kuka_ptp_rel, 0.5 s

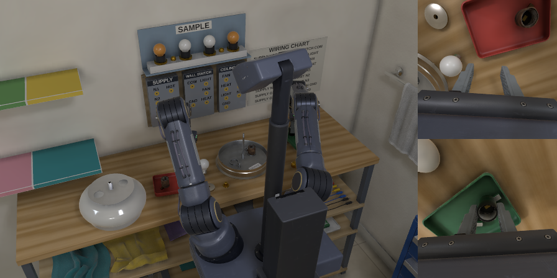R joints 14 61 -25 39 4 74 92, 619 -454 901, 0 0 -100, 88 -47 0, 33. L joints -21 41 -11 85 -14 60 -9, 524 123 966, 0 1 -100, 49 87 0, 46. Torso joints 533. Base. Camera -819 460 2042, 77 -26 -58, -34 -94 -3

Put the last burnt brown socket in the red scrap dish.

R: GRIP(27.0)
L: PTP_REL {A1 -4.07, A2 12.96, A3 7.61, A4 -18.70, A5 -2.78, A6 8.94, A7 -14.42}
